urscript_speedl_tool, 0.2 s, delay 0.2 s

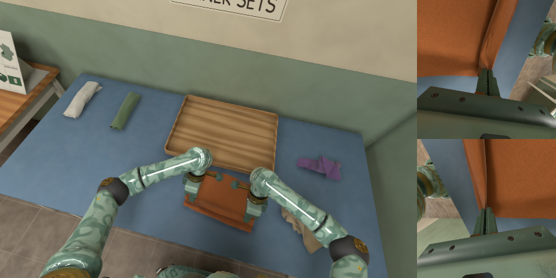R 190 830 167, -12 92 -38, 27 40 88, 2. L -20 830 242, -11 92 -38, -26 -39 -88, 1. Base. Camera 874, 4 85 53, 100 -5 0

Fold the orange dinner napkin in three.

speedl(in_tool([-0.004, 0.029, 0.019, 0.01, 0.00, 0.01]), a=5) # right
rq_move(246) # right
speedl(in_tool([0.001, -0.030, 0.019, 0.00, 0.00, 0.00]), a=5) # left
rq_move(255) # left
set_base([0.000, 0.000, 0.00])
